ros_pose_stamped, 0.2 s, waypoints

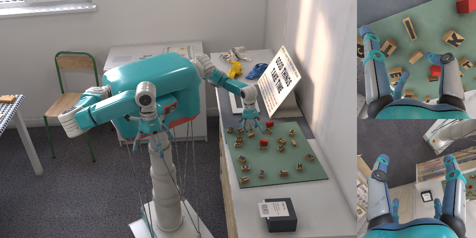R 446 -184 439, -1 0 -100, 0 100 0, 126, tips 0 -73 123, 72 0 123, 0 72 123, -72 0 123. L 170 473 64, 14 2 -99, -9 100 1, 48, tips 0 31 123, 92 0 112, 0 -31 123, -96 0 109. Base. Camera 1445 -520 1288, -74 33 -58, 46 89 -8
right_pose: {position: {x: 0.4458, y: -0.1836, z: 0.4392}, orientation: {x: 0.000, y: -1.000, z: -0.001, w: 0.003}}
right_gripper: {position: 0.1261}
right_thumb: {thumb_x: 0.0000, thumb_y: -0.0726, thumb_z: 0.1232}
right_index: {index_x: 0.0724, index_y: 0.0000, index_z: 0.1233}
right_middle: {middle_x: 0.0000, middle_y: 0.0724, middle_z: 0.1233}
right_ring: {ring_x: -0.0724, ring_y: 0.0000, ring_z: 0.1233}
left_pose: {position: {x: 0.1698, y: 0.4734, z: 0.0635}, orientation: {x: -0.047, y: 0.996, z: 0.006, w: 0.070}}
left_gripper: {position: 0.0485}
left_thumb: {thumb_x: 0.0000, thumb_y: 0.0309, thumb_z: 0.1230}
left_index: {index_x: 0.0920, index_y: 0.0000, index_z: 0.1122}
left_middle: {middle_x: 0.0000, middle_y: -0.0310, middle_z: 0.1232}
left_ring: {ring_x: -0.0960, ring_y: 0.0000, ring_z: 0.1087}
base: {forward: 0.0000, left: 0.0000, turn_left: 0.000}

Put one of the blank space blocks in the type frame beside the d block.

right_pose: {position: {x: 0.4457, y: -0.1835, z: 0.4392}, orientation: {x: 0.000, y: -1.000, z: -0.001, w: 0.003}}
left_pose: {position: {x: 0.1739, y: 0.4691, z: 0.0499}, orientation: {x: -0.038, y: 0.997, z: 0.006, w: 0.070}}
left_gripper: {position: 0.0482}
left_thumb: {thumb_x: 0.0000, thumb_y: 0.0302, thumb_z: 0.1230}
left_index: {index_x: 0.0959, index_y: 0.0000, index_z: 0.1083}
left_middle: {middle_x: 0.0000, middle_y: -0.0307, middle_z: 0.1232}
left_ring: {ring_x: -0.0964, ring_y: 0.0000, ring_z: 0.1090}
base: {forward: -0.0002, left: 0.0000, turn_left: 0.000}
